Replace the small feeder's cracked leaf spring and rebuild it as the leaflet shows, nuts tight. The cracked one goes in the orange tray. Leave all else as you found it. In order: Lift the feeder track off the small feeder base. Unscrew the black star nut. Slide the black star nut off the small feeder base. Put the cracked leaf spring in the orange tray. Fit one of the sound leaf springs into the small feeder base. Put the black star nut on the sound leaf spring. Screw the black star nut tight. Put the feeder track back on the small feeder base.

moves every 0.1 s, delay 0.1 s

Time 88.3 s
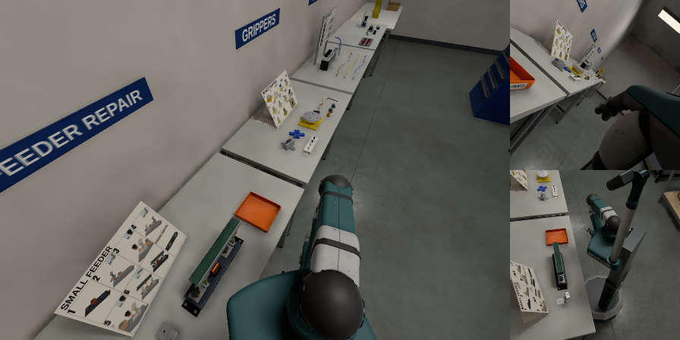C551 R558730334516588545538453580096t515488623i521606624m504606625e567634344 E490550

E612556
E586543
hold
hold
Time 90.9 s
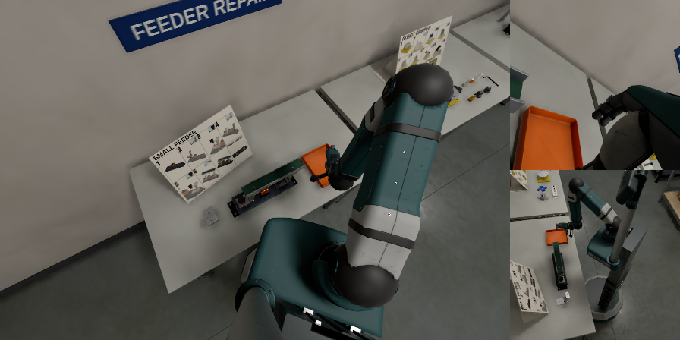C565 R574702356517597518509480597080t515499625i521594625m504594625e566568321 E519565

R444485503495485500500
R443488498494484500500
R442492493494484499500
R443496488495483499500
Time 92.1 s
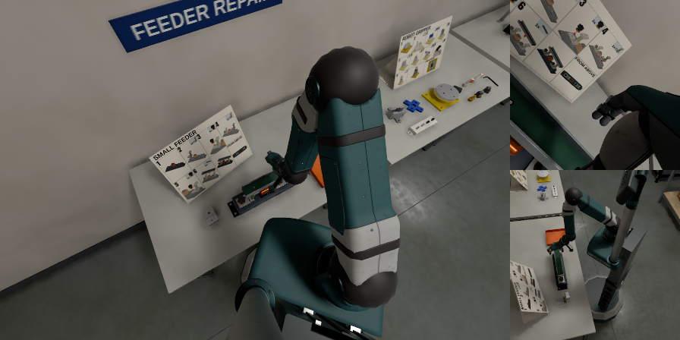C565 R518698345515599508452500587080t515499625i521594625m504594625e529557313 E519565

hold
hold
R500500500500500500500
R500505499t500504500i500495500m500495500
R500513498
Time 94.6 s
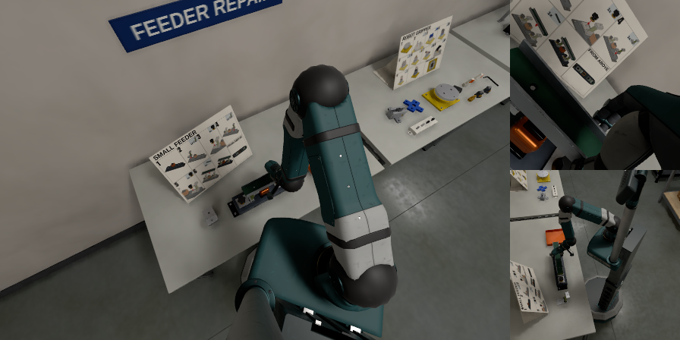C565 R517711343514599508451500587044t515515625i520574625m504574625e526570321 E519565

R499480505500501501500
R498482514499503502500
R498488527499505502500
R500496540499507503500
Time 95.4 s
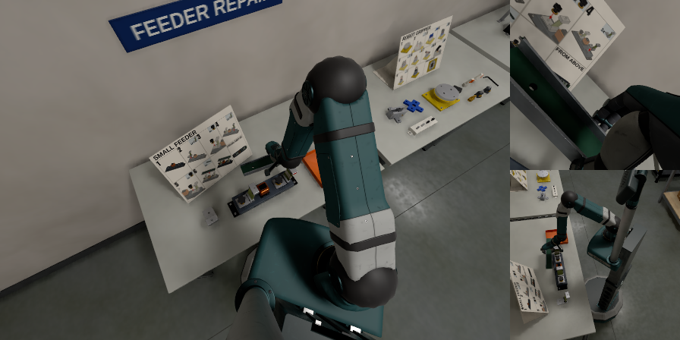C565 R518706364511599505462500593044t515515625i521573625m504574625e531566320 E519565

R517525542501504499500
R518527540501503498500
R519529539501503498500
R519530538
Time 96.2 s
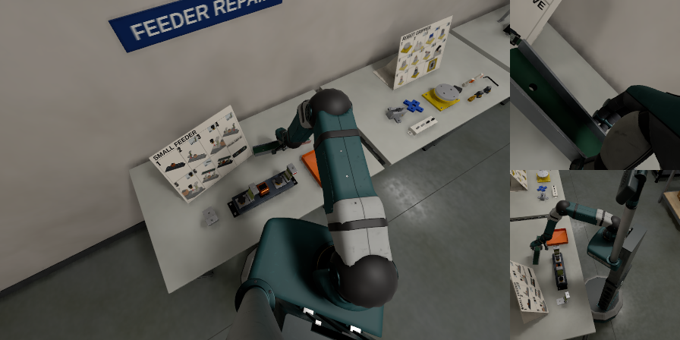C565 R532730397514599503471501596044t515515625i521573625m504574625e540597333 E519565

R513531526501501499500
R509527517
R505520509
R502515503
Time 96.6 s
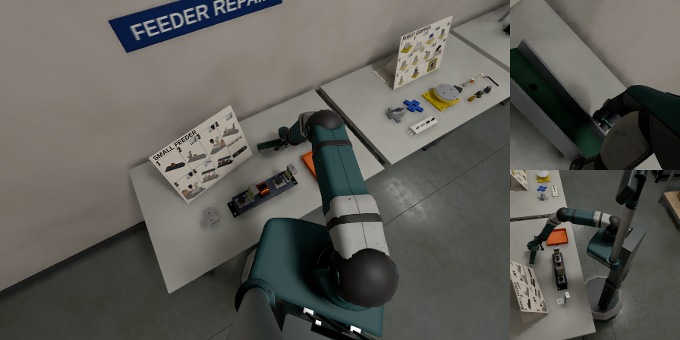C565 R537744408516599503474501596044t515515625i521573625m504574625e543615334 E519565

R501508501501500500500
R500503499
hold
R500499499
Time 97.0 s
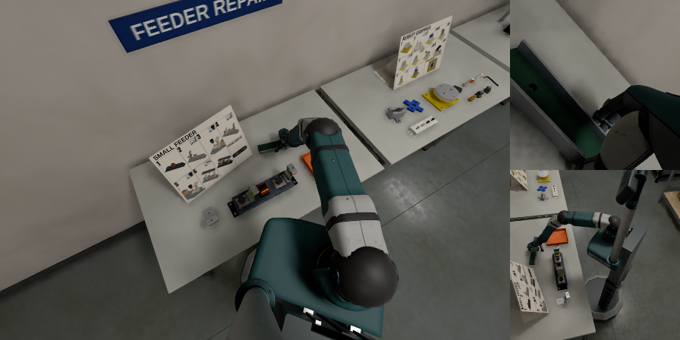C565 R538748409516599504474501596044t515515625i521573625m504574625e543621334 E519565

hold
Rt501516498i500490498m500495499
Rt500501500i500499500m500499500
Rt500498500i500502500m500502500
R500498500t500496500i500504500m500504500
R500492500t500492500i500511500m500511500
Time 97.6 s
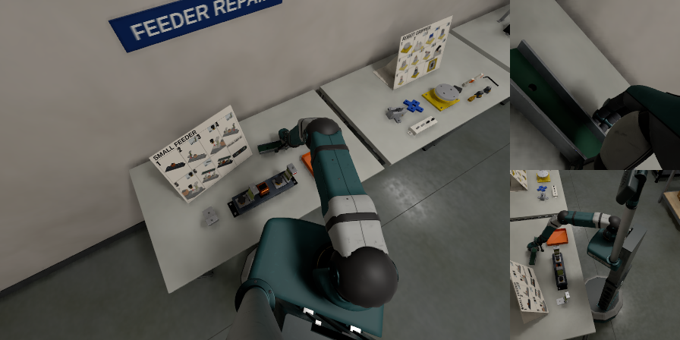C565 R538748409516599504474500596049t516512625i521576626m504576626e543621334 E519565

R500482499
R490476499500500501500t500498500
R473476497500499503500m500501500
R463478489500498504500t500502500
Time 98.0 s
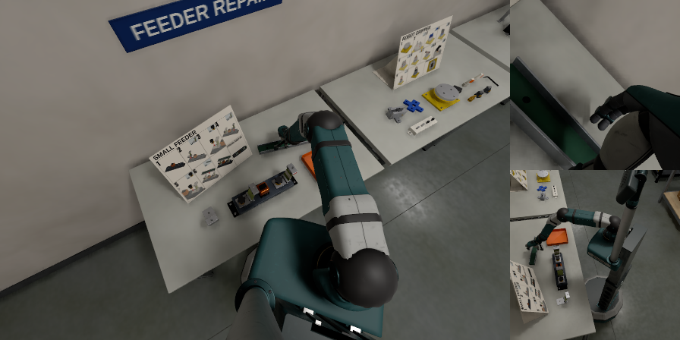C565 R534741409515599504473500596064t515506625i521586626m504586626e542614334 E519565

R461478477499498504500
R466478466499498504500
R473480459500498503500
R479483454500498503500
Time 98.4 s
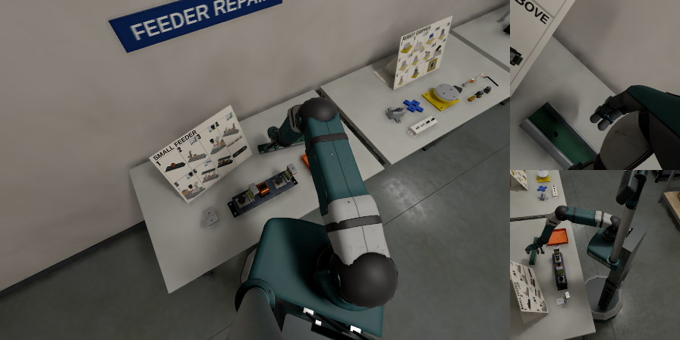C565 R520731399509599505471498596063t516508625i521586626m504585626e534601333 E519565

R482485450499498502500
R486486449499498502500
R490488448499498502500
R495490447499498501500
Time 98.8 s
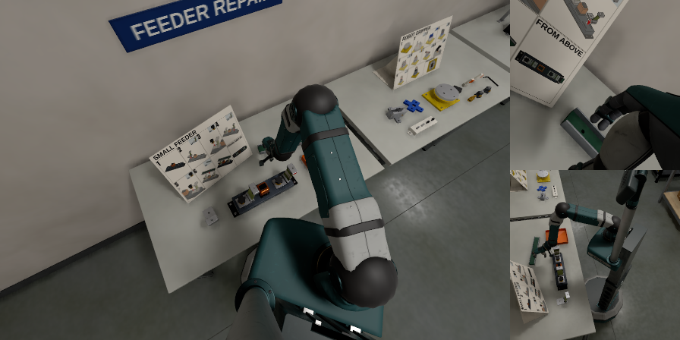C565 R513725378506600505468497595063t516508625i521586626m504585626e529589329 E519565

R500492446499498501500
R509497449500499500500
R520503454500500498500
R526510465500500497500
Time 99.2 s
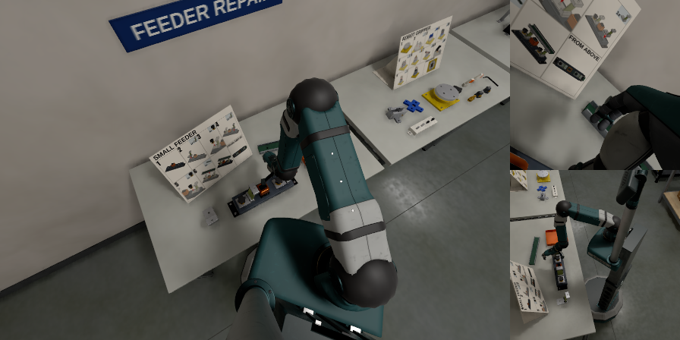C565 R515722357505600506466496594063t516508625i521586626m504585626e526582327 E519565

R525514479501501497500
R519517490501501497500
R510519496
R503515499
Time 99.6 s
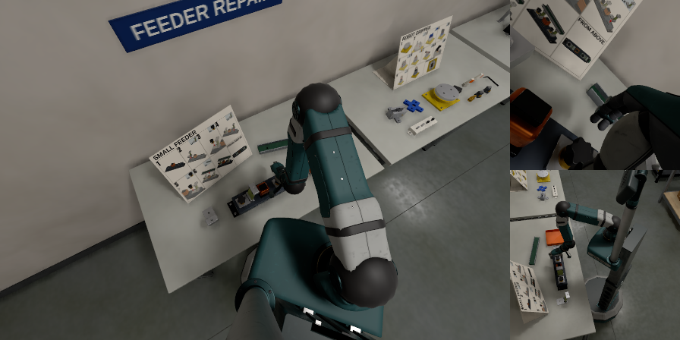C565 R524728349509599506466497594063t516508625i521586626m504585626e530588329 E519565

R501508500
hold
hold
hold
R487501501499499502500
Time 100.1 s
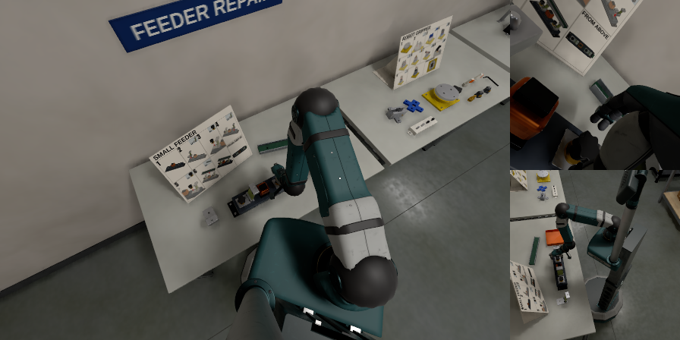C565 R524731349509599506467497594063t516508625i521586626m504585626e531592331 E519565

R476502503499499504500
R483501506
R498500508500500500500
R508500507
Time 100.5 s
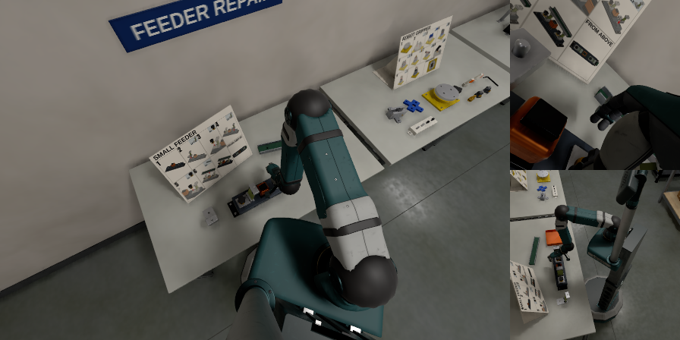C565 R519732350506600506466497594063t515508625i521586626m504585626e527592330 E519565

R511500504500501498500
R514500502500501498500
R515500504501501497500t494502499
R516500511t493503499
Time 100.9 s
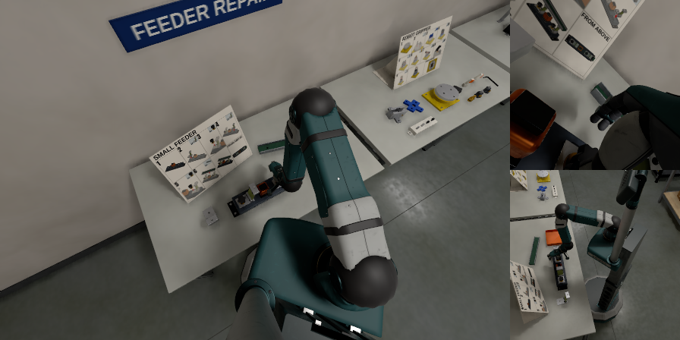C565 R523732352508600505467498594065t520506625i521586626m504585626e530592331 E519565

R512500520501500498500t493506500
R502499525t494508500
R490499525t497510500
R480499513500499502500t502510500
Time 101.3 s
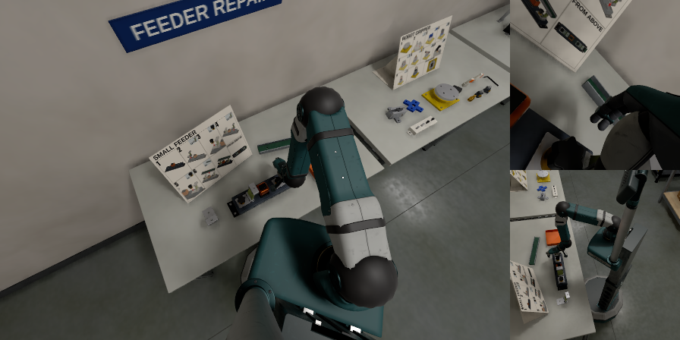C565 R526732358511599506468498595067t510503624i521586626m504585626e533592331 E519565

R475499499499499504500t506508501
R481499484t508504501
R492500475500500502500t509498501
R505501473t508492501
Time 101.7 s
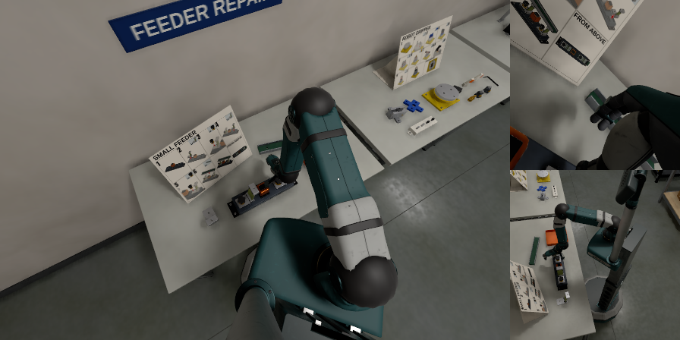C565 R518731359507600506466497594051t510519624i521586626m504585626e528591330 E519565

R517502476500501499500t505486501
R524502490500501497500t498483501i500499500
R524501506500501496500t492484500
R516500520501501497500t491490500
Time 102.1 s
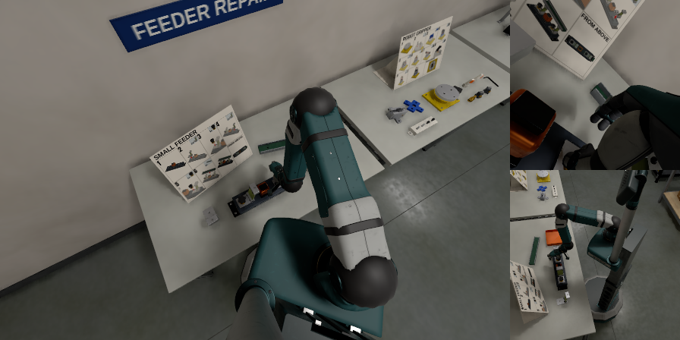C565 R523731352509599506467498594059t527511624i521586626m504585626e531591331 E519565

R504500526t490499500
R490499524501499500500t491504500
R479499518500499502500t496509500
R476499503500499503500t504510501
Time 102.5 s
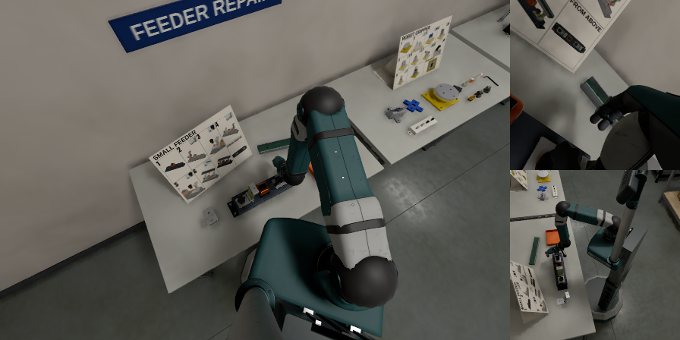C565 R525732360511599506467498594072t508498623i521585626m504585626e532591331 E519565

R479499487499499503500t512509502
R491500474499500502500t514502502
R504501471t514494501
R518502477500502499500t510487501
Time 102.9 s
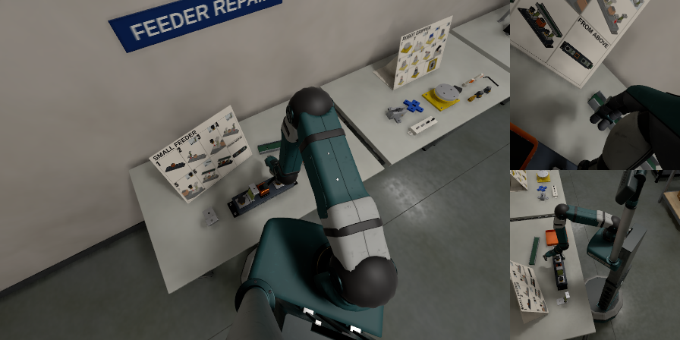C565 R517731357507600506465497594050t511520624i521585626m504585626e528590329 E519565

R526502488501502498500t502484500
R524501504501502497500t496486500
R517501518501501497500t494491500
R505500526t493498500
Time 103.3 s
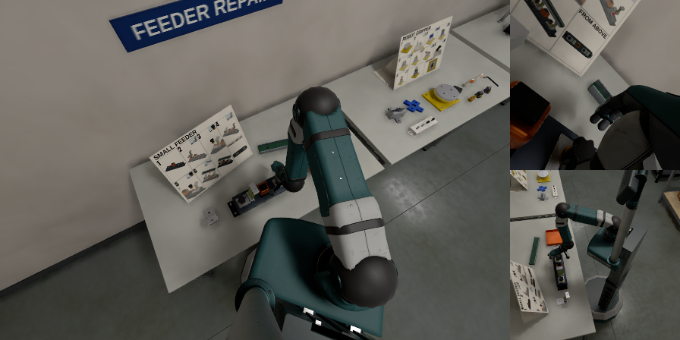C565 R525731353510599506467498595066t525504624i521585626m504585626e532591331 E519565

R493499527t492504500
R481499520501499502500t494510500
R474499508500499504500t503512501
R478499490t512509501
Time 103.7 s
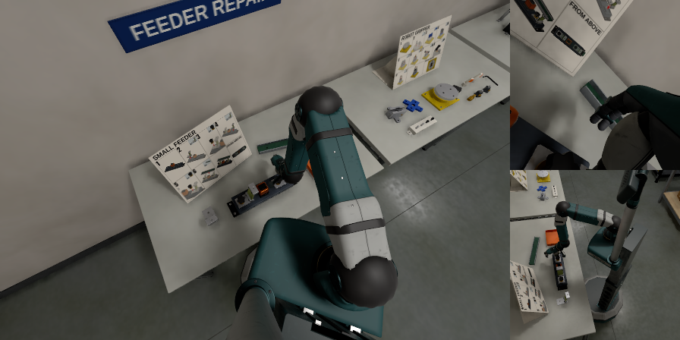C565 R522731361510599506466498594069t503501623i521585626m504585626e530591331 E519565

R489500476499500503500t515503501
R503501473t513496501
R512501478500501500500t508491501
R515501487500501499500t502490501
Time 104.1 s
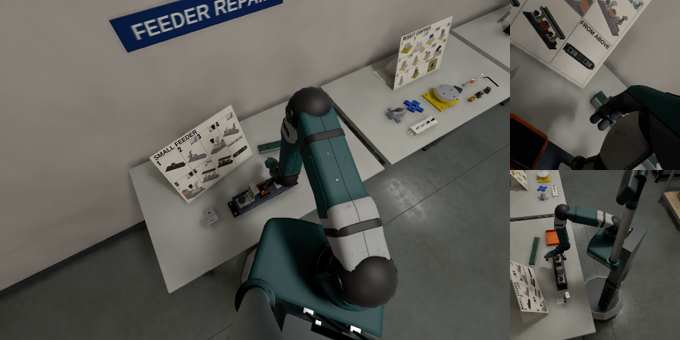C565 R518730355507600505465497594053t519517623i521585626m504585626e527590330 E519565

R512501494501501499500t497490500
R507501494t494492500
R503500492t493495500
R505500493500500499500t492498500
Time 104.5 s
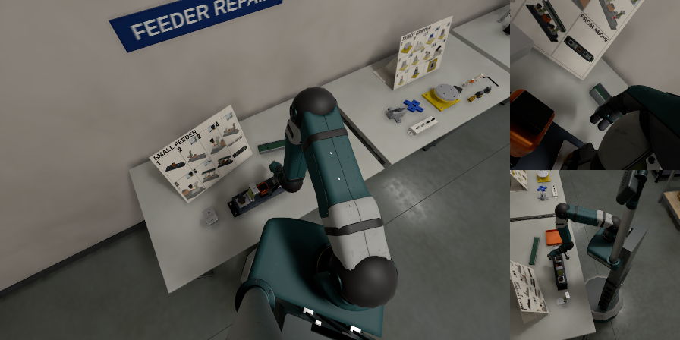C565 R522731351508600506467497594064t522506624i521585626m504585626e530591330 E519565

R509501495t496502500
R507501498500500499500t498503500
Rt500503500
Rt500502500
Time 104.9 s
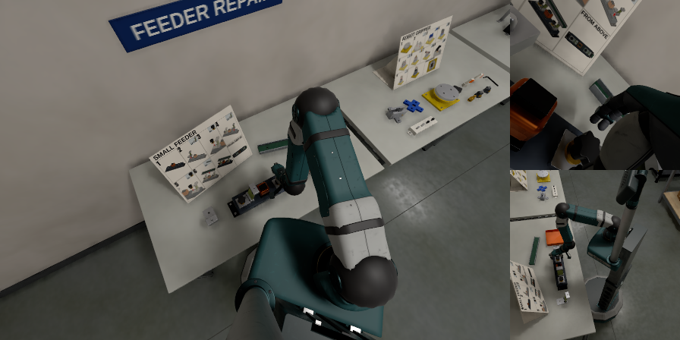C565 R525731349509599506467497594064t515506624i521585626m504585626e531592331 E519565

hold
R501500501
R500500504
R499500508
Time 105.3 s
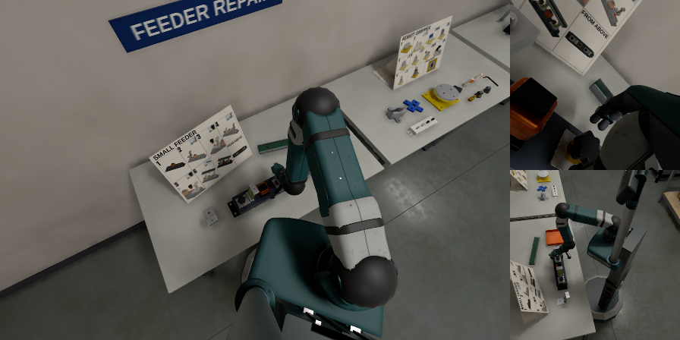C565 R525731349509599506467497594062t515508624i521585626m504585626e531592331 E519565

R500499510500500500500
R503500510500500499500
R506500511t499503500
R506499514501501499500
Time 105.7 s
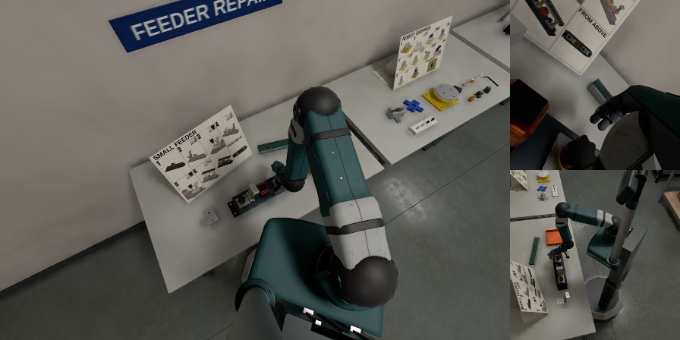C565 R525731352510599506467498594066t517504624i521585626m504585626e532591331 E519565

R503499519t498508501
R498499523t499510501
R488499520500499501500t502512501
R480499512500499502500t506513501
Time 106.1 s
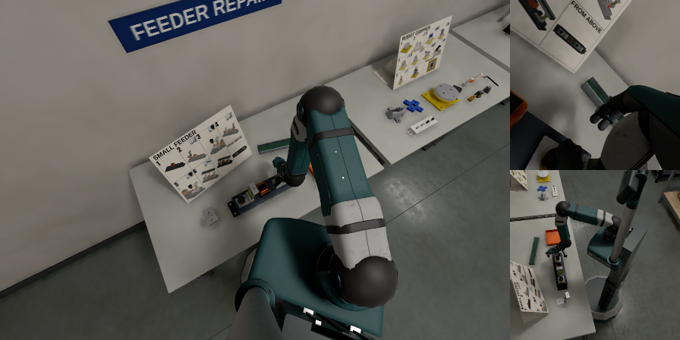C565 R526731359511599506467498595069t509501624i521585626m504585626e533591331 E519565

R480500498499499503500t511510501
R485500486499500503500t512503501
R494500480t510498500
R500501479500500501500t506494500
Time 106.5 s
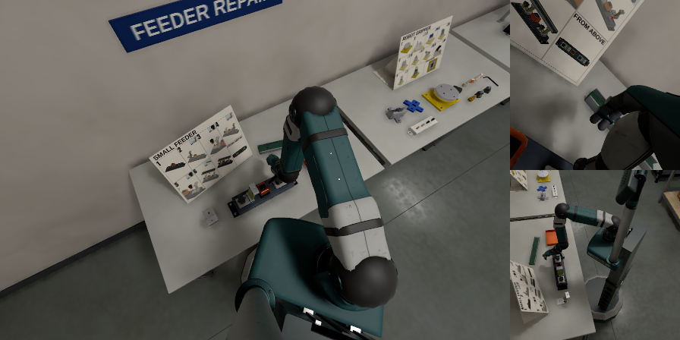C565 R519731359508600505466497594051t514519624i521585626m504585626e529590330 E519565

R507501481t502490500
R512501484500501499500t498488501
R517501491501501498500t495487500
R518501498501501497500t492488500
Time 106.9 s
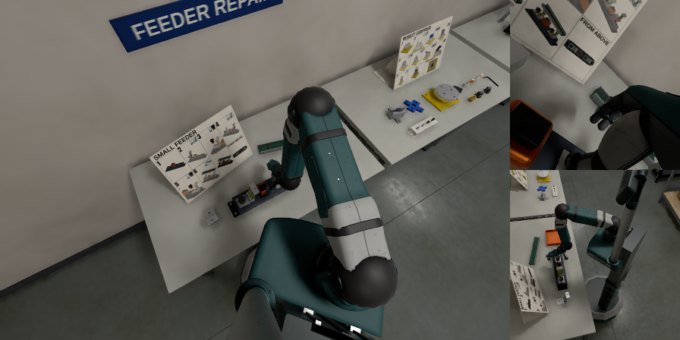C565 R521730353507600506466497594055t525515624i521585626m504585626e529590330 E519565

R514501505t491492500
R508500508t489498500
R507500504500500498500t491502500
R508500497t492506500
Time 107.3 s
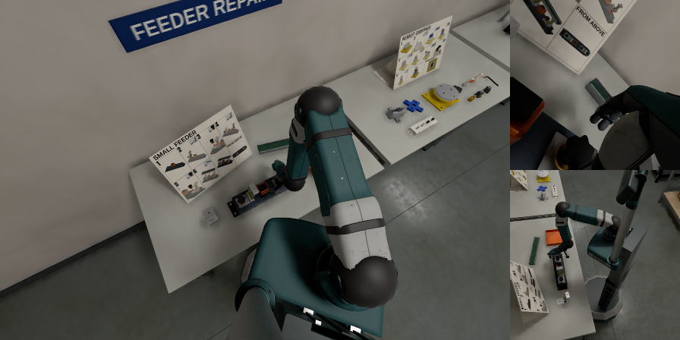C565 R526731353510599506468498595070t518500624i521585626m504585626e532591331 E519565

R501501490500500500500t496507500
R492502486500499502500t502505500
R491501489t504503500
R495501495
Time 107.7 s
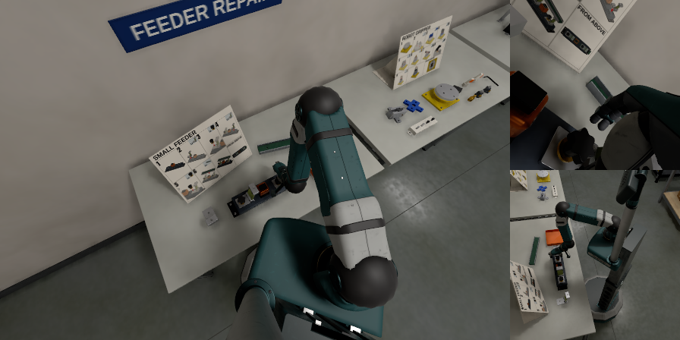C565 R526731350510599506467497594063t511507624i521585626m504585626e532592331 E519565

hold
hold
R501499500499503502500t501505500i500496500m500495500
R501499500499505503500
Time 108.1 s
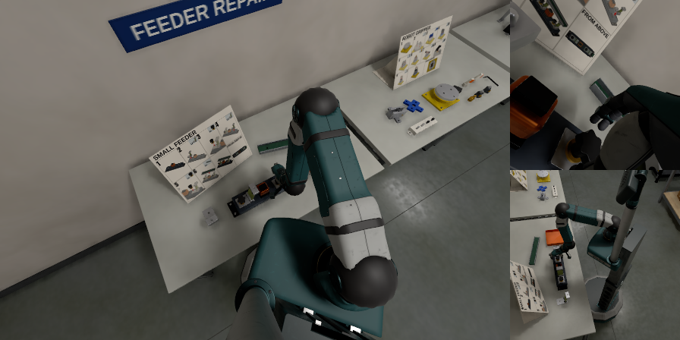C565 R525732349509599506467497594062t515508624i521585626m504585626e531592331 E519565

R501499500499505504500t500505500i500496499m500494499
R502499499499506504500t500505500i500495499m500494499
R502499499498506504500i500495500m500495500
R501499499498506504500t500504500i500496500m500495500
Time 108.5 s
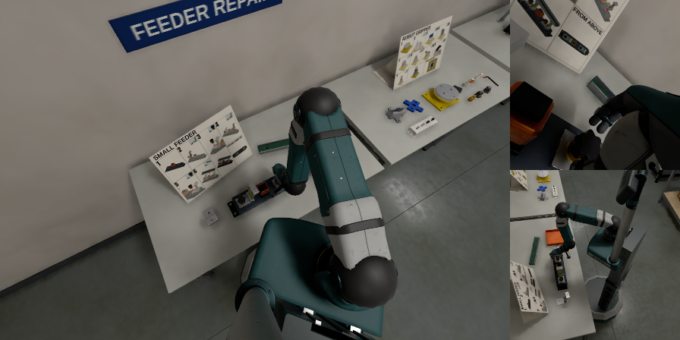C565 R525731349505600504474497597050t515514624i521579625m504578625e532592331 E519565

R501499499498506504500t500504500i500496500m500495500
R502499499499506504500t500504500i500496500m500495500
R502499499499506504500t500504500i500496500m500495500
R501499499498506504500t500499500i500496500m500495500
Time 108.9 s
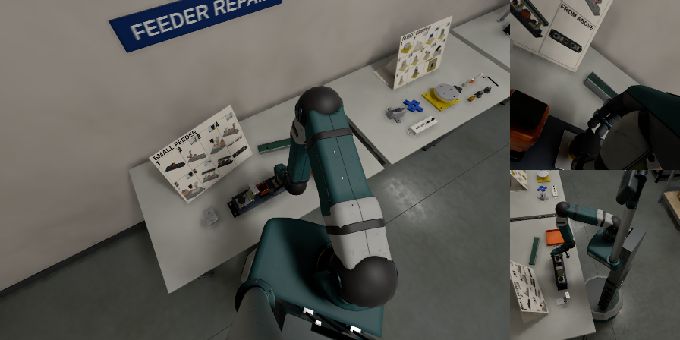C565 R525731348499600501483499599040t515518624i521574625m504572625e533591331 E519565

R501499500498505503500i500496500m500495500
R501499500499505503500i500496500m500499500
R501499499i500496500m500501500
Ri500496500
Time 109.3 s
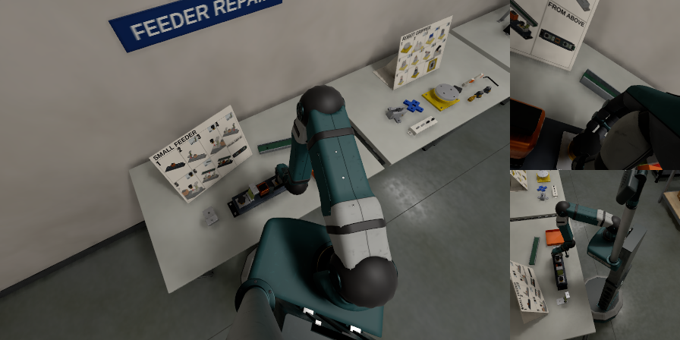C565 R525730348494600499491500600036t515518624i521569625m504568626e533591331 E519565

Rt500501500i500501500m500499499
R500500500500499499500t501508499i500497499m500496499
R499500500501494496500t501515498i499492498m500494499
R498500499501489493500t501519496i499489497m500493498
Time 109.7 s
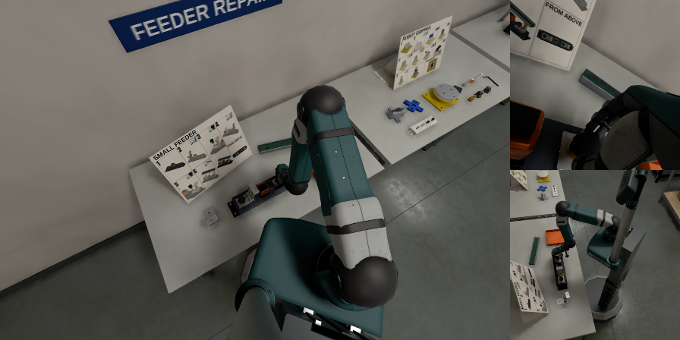C565 R526730348494600499491500600034t515519624i521568625m504568625e533590331 E519565

R498500499502485490500
R498500499502484489500t501518496i500488497m501492497
R498500499503484489500
R498500498504484490500t500517496
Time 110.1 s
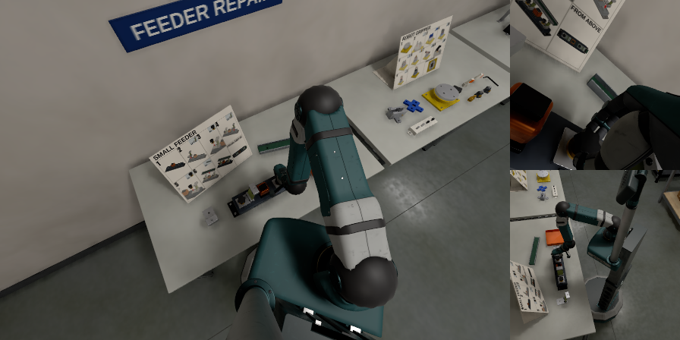C565 R525730348506600502472500596030t516522624i521567625m504567625e532590330 E519565

R498500498504485491500
R498500498504487492500
R499498499502492495500
R501496499
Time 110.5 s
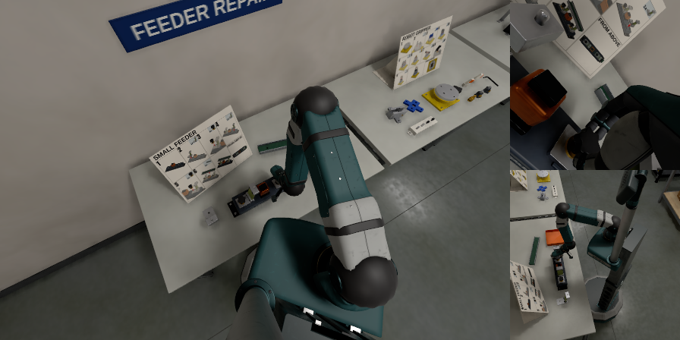C565 R525730348519598510453500588030t516522624i521567625m504567625e530591330 E519565

R503494498500501500500
R505493493500502501500
R510494484499505503500
R515496475498509504500
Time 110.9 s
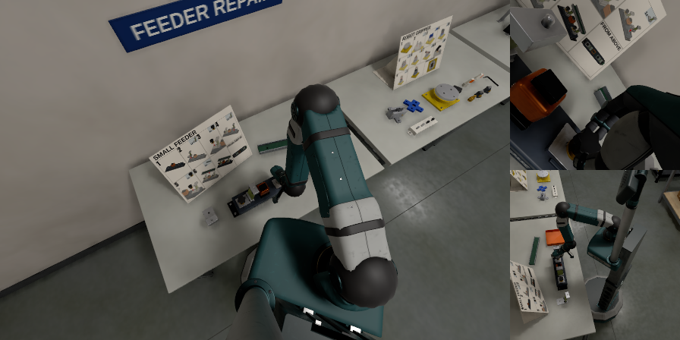C565 R526728346520597511451500587030t515522624i521566625m504566625e530589330 E519565

R521499466498512505500
R525502460498514506500
R526508458498515506500
R524514460498514505500
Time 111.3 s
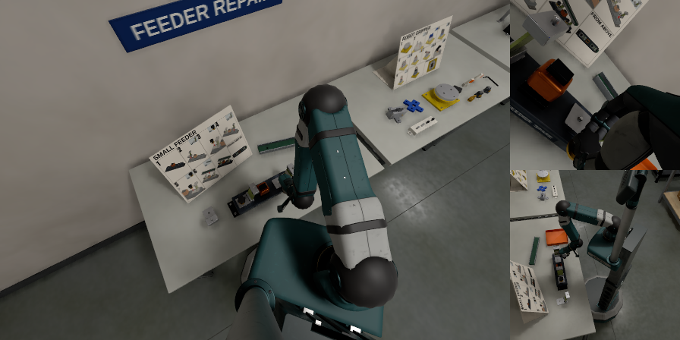C565 R533727333514599506466499594030t515522624i521566625m504566625e535591331 E519565

R520524467498512504500
R515530476499509502500
R509528486
R504522494500502500500
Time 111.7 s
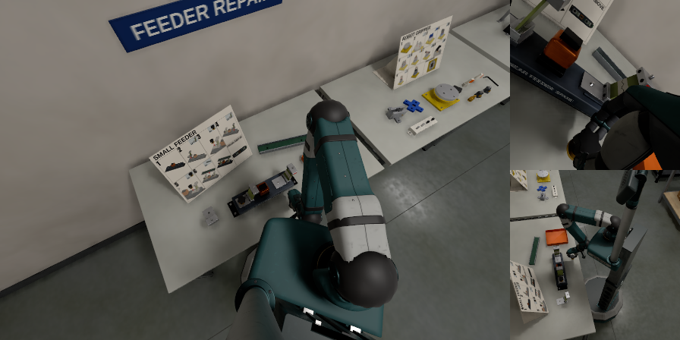C565 R541736319508600502483500599030t515522624i521566625m504566625e543607334 E519565

R501516498
R501511500
hold
R500502500
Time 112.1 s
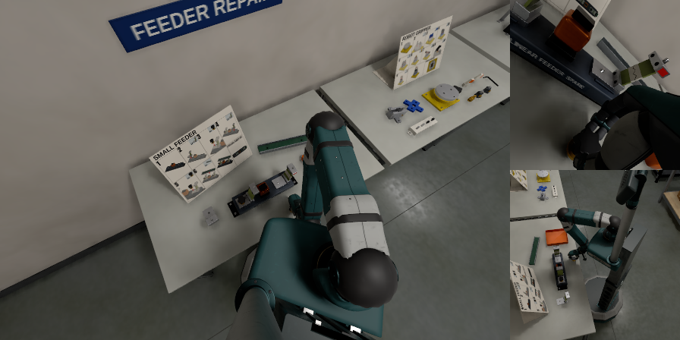C565 R542744317508600501485500599030t515522624i521566625m504566625e544615334 E519565

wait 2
R500500500t502514498i499492498m500495499
Rt501505499i500497499m500498499
R500499500t500499500i500501500m500501500
R500497500t500497500i500503500m500503500
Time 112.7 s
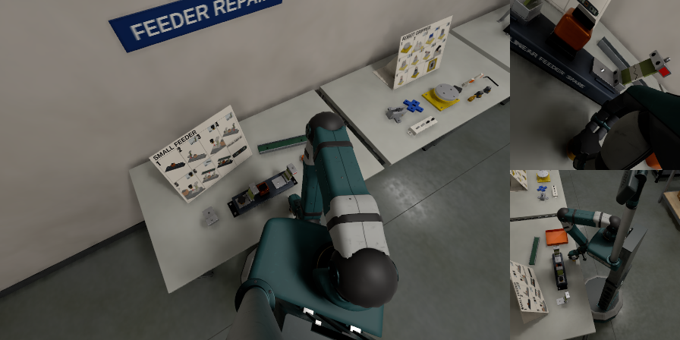C565 R542744317508600501485500599031t515521624i521567625m504567625e544615334 E519565

R500488500t500496500i500505500m500505500
R498478500t500484500i500520500m500519500
R488469501500498503500t500484500i500521500m500521500
R476465502500497505500t500489500
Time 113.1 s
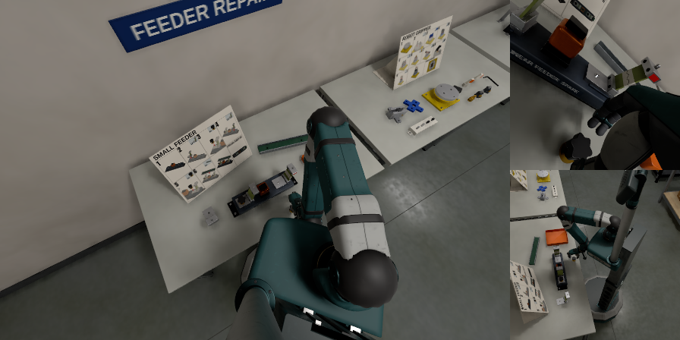C565 R541738317508600501484500599055t514510625i522581626m504580626e544611334 E519565

R469462507500495505500
R468461513500493503500t501499500
R472464523501491501500
R477469532502490498500
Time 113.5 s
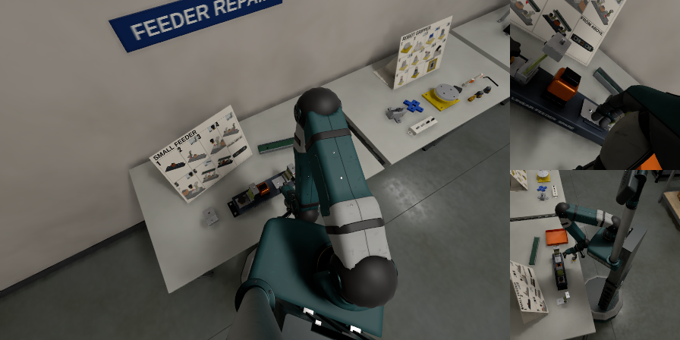C565 R529722321502600502476499597072t515503624i521590625m504591625e532592331 E519565

R483475541503489494500
R489481546504488492500
R499486548505488490500
R510490547506489488500
